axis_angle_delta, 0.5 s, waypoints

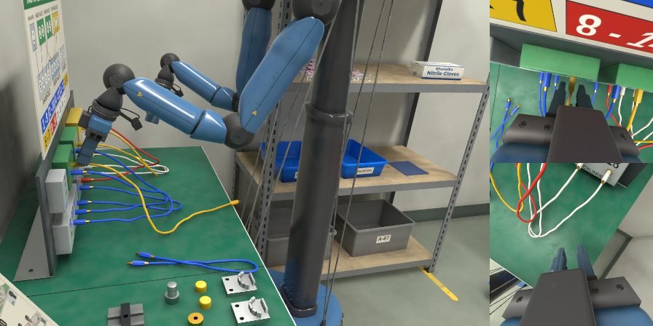R 422 -334 148, 34 30 -89, 67 -74 0, 24. L 627 126 194, 43 1 -90, 1 -100 0, 24. Base. Camera 528 1146 613, -29 -87 -39, -96 28 7

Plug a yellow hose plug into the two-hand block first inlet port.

right position: 0.0 0.0 0.1; rotation: -0.32 -0.92 -0.21 0.1
left position: -9.5 -0.3 2.0; rotation: 0.27 0.96 -0.07 0.1
base: 0.0 0.0 0.0
